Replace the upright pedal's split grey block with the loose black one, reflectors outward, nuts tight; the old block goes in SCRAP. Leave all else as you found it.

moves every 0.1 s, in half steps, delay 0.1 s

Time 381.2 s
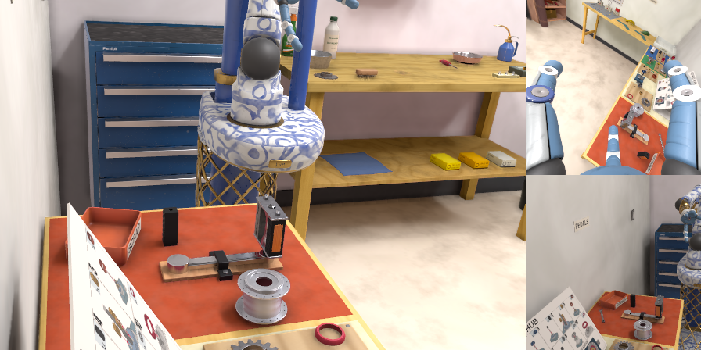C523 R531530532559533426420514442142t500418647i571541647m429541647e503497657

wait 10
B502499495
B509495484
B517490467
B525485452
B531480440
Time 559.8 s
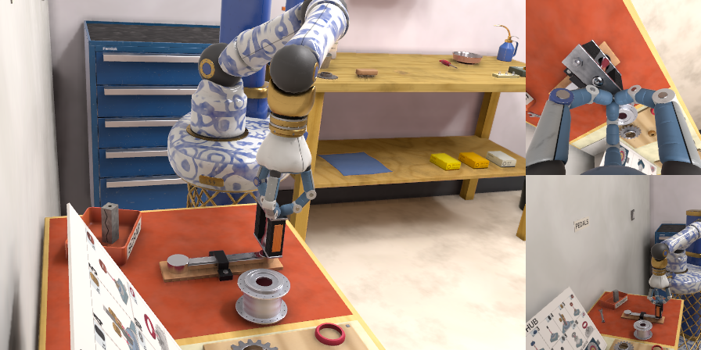C523 R515610466500600500555500416004t500490632i509506632m491504632e533534545

R501502502499614498500
R501502502499614498500
R502502499500612500500
R502502499500612500500t500506496i493494494m509496494
R502502499500614500500
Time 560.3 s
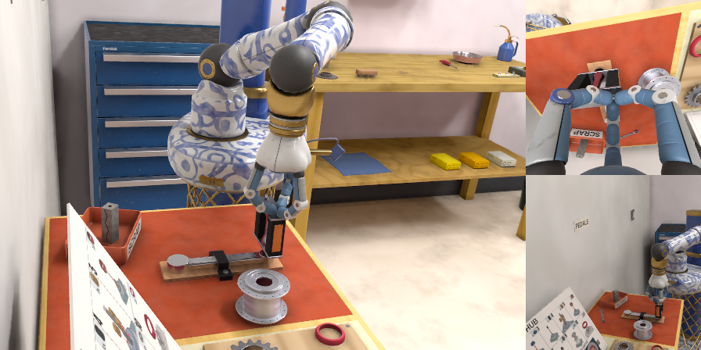C523 R515610466500600500456500410004t500490632i508506632m491504632e537539544

R502502499499614498500
R502502499499614498500
R502502499500614500500
R502502499500616500500
R500502500500614500500
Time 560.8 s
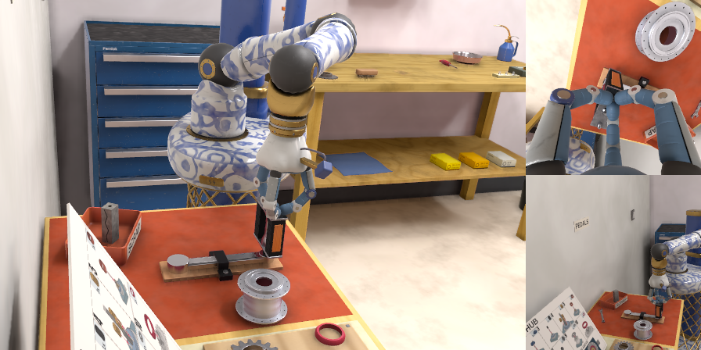C523 R515610466500600500400500492004t500490632i509506632m491505632e539545544

R500500500500614500500
R500500500500614500500e501502502
R500500500497614499500
R500500500497612499500t500504497i494495496m507497496
R500500500500592500500t500502499i498498499m502499499
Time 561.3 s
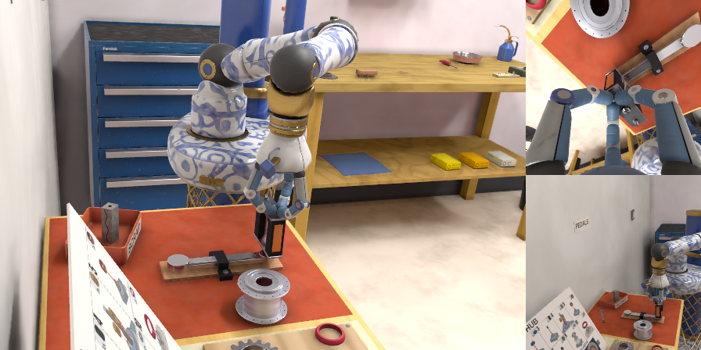C523 R515610466500600499442501582004t500490632i509506632m491505632e541548544

R500500500502570499500t500499500i500501500m499500500
R500500500500538500500i501501500m499501500
R500500500500514500500t500497500i502501500m498501500
Rt500497500i503502500m497502500
R500500500t500496500i504502500m496502500
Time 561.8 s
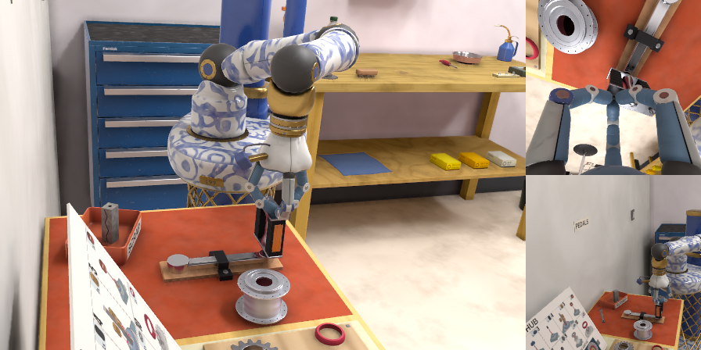C523 R515610466500600500482500598007t500489632i510507633m490505632e541550543

Rt500497500m497502500
R500500500500492500500
R500500500500454500500i501500500e490470504
R500500500500412500500t500499500
R498498501500390500500
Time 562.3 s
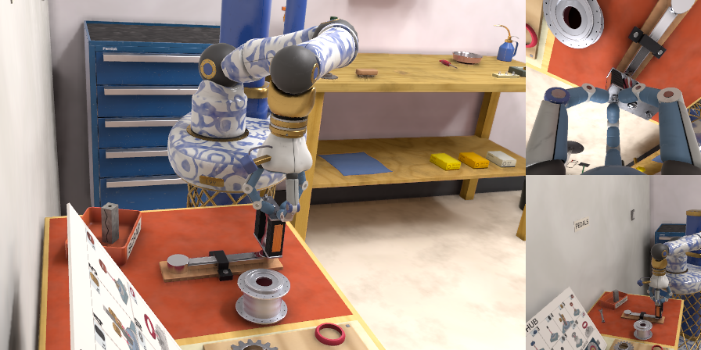C523 R515610466500600500460500592015t500485632i513508633m487507633e540547544

R498500501499386503500
R500500500498386501500
R501500502500384500500
R498500501501386502500
R500498500501386502500
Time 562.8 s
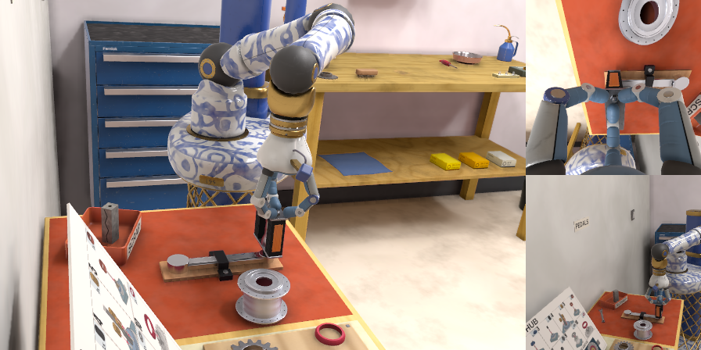C523 R515611466500600500401500512015t500484632i513508633m487507633e538540544

R500498500500386500500
R500498500500386500500e488484500
R500500500500386500500
R500500500501386502500
R498500501501386502500
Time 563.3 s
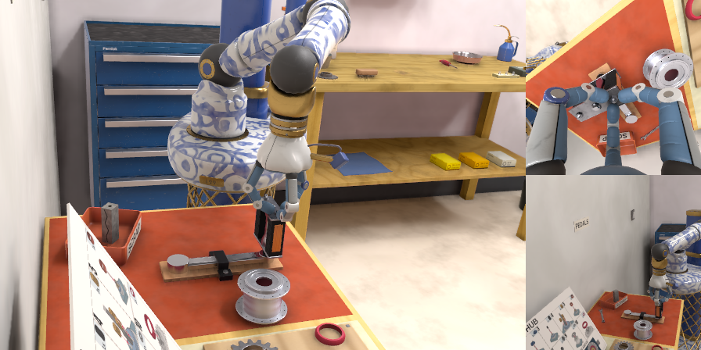C523 R516611466500600500440500420015t500484632i513508633m487507633e534535545

R498500501500386500500
R500500500500386500500
R500498500501386502500
R499498498501384502500
R499500498500384500500
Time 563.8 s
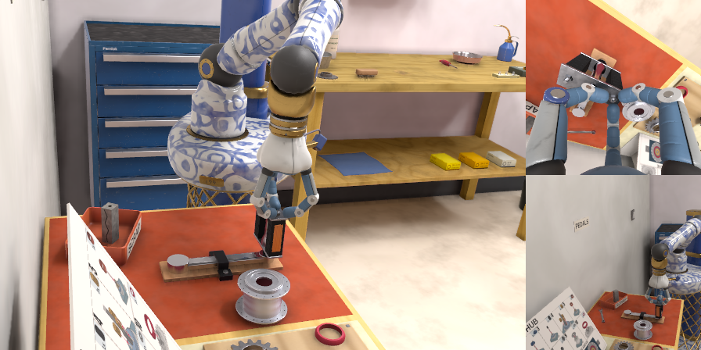C523 R515610467500600500538500408015t500484632i513508633m487507633e529529545

R499498498500386500500
R500498500501386502500
R500498500501384502500e493494500
R500500500500386500500t500502500i498498500m502499500e498498501
R501500502500386500500t500505500i496497500m504498500e501500502
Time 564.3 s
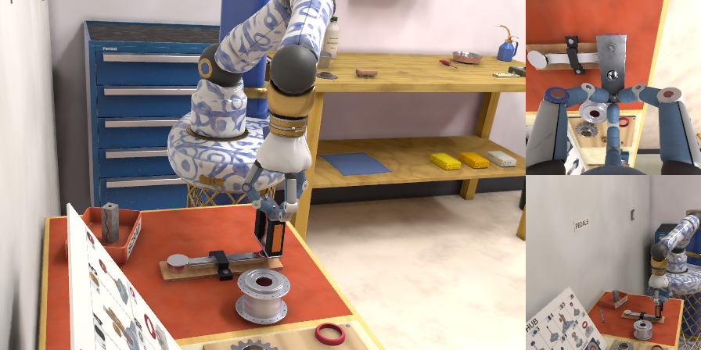C523 R515610466500600500599500487015t500484632i513508633m487507633e524525544

R498500501501388502500i496497500m504498500e507504503
R500500500499406503500t500504501i496497500m504498500
R502500499500432500500t500504501i495497500m504498500
R500498500500464500500t500499500i500500499m504498500
R500500500500500500500t500501499i498499498m501499499
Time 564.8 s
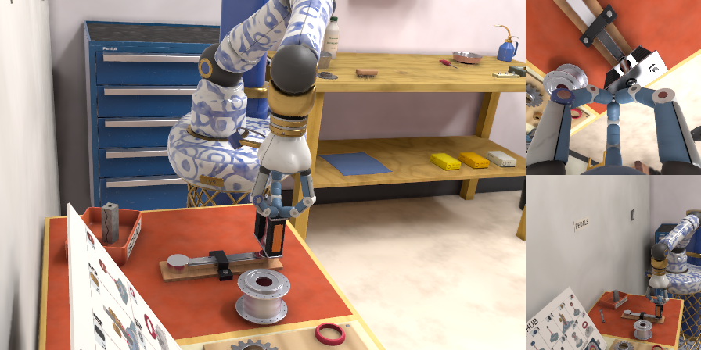C523 R515610466500600500578500563005t500490633i509506634m491505633e524525544

R500502500500550500500t500503497i495497496m504498496
R498502501500590500500m504498496
R500502500499610498500
R500502500499616498500t500504498i495496497m505497497
R500502500500616500500i494496496m506497496
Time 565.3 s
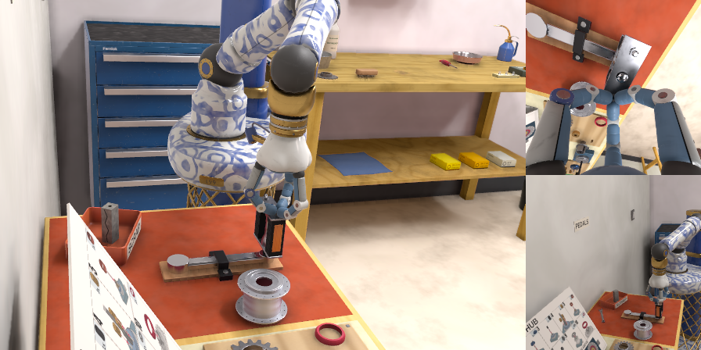C523 R515610466500600500600500504004t500490632i509506633m491504632e527527545

R500502500500612500500t500505497i494495495m507497495
R500502500499614498500i493495495
R501502502499616498500t500506496i492494494m508496494
R501502502502614499500i492494493m509496494
R501502502502612499500
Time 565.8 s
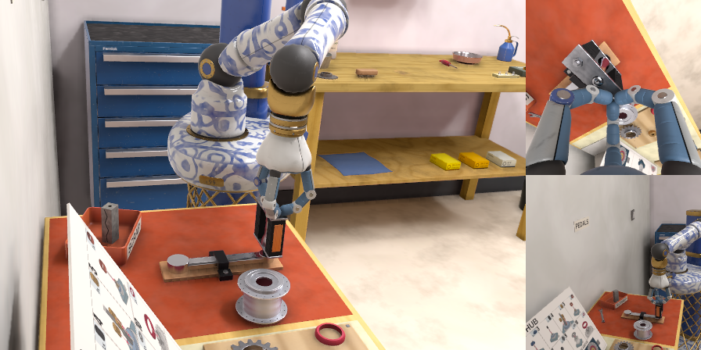C523 R515610466500600500554500416004t500490632i508506633m491504632e533534545

R501502502499612498500e512516500
R501502502499614498500
R503500501500616500500
R503500501500614500500
R503500501499612498500
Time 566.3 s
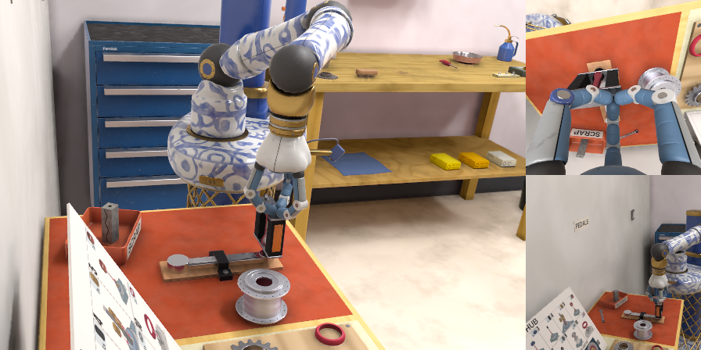C523 R515610466500600500456500410004t500490632i508506633m491504633e536539544

R503500501499614498500
R503500501500614500500
R503500501500614500500
R503500501499614498500
R503500501499614498500
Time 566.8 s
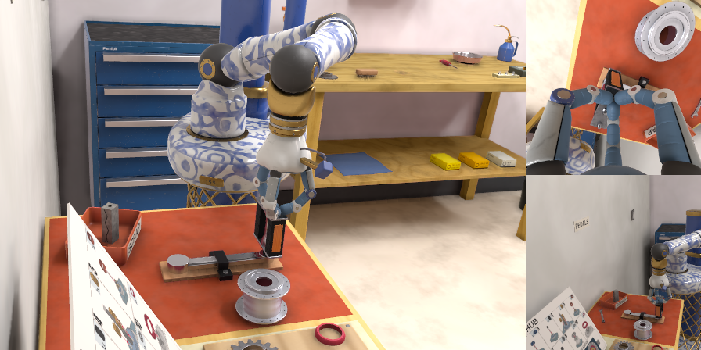C523 R515610466500600500400500492004t500490632i508506633m491505633e539545544

R502500499500614500500t500506496i491493493
R502500499500614500500e502504499
R502500499499614498500
R502500499499610498500t500504497i493494494m507497495
R502500499500592500500t500501499i498498498m502499498
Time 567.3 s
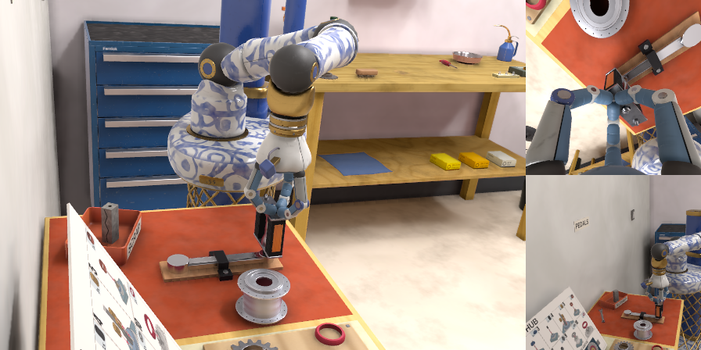C523 R515610466500600500442501582004t500490632i509506633m492505633e541548544

R502500499500562500500t500499500i501500500m499500500
R500500500500492500500t500498500i501501500m499501500
R500500500500426500500t500497500i502501500m498501500
R500500500501392502500t500497500i502501500m497502500
R500500500501386502500t500496500i504502500m496502500
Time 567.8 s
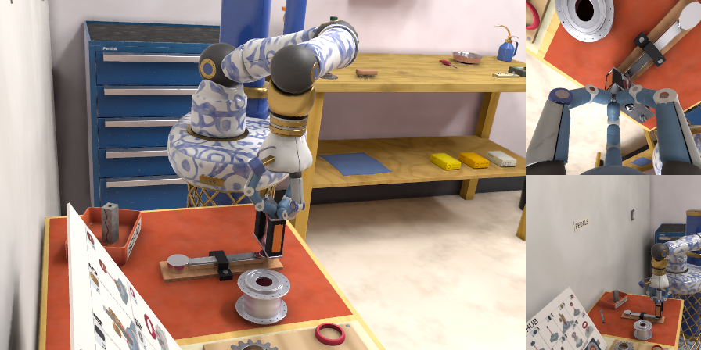C523 R515610466500600500443500582007t500488632i510507633m490506633e541548544

R500498500500384500500
R498500501500384500500
R498500501500384500500t500499500i501500500
R500500500500386500500
R500498500500386500500
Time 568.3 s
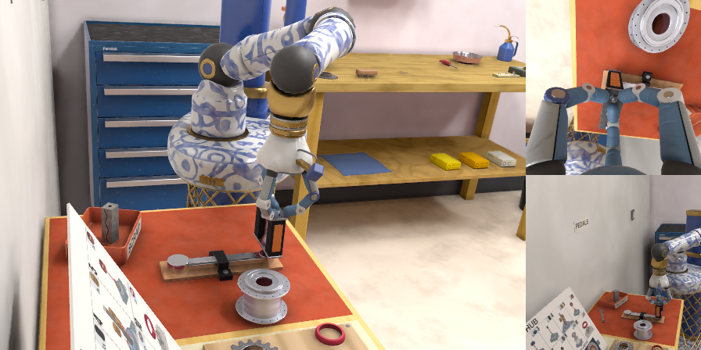C523 R515610466500600500400500491015t500485632i513509633m487507633e538542544

R500498500500386500500
R500500500501384502500
R500500500501386502500
R500500500500384500500
R498498501500386500500
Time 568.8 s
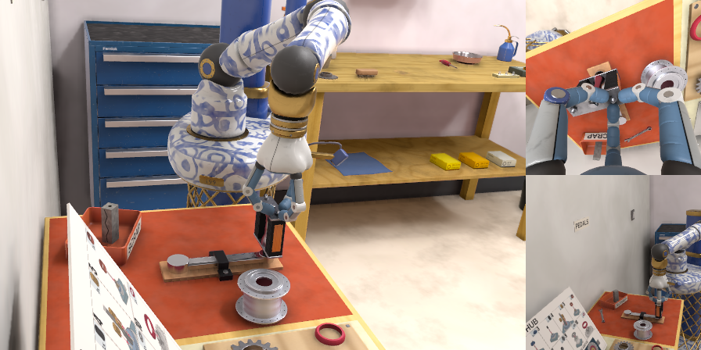C523 R515610466500600501457500409015t500485632i514508633m487508633e534536544

R498498501500386500500
R500500500501386502500
R500500500501386502500
R500498500500384500500
R500498500500384500500
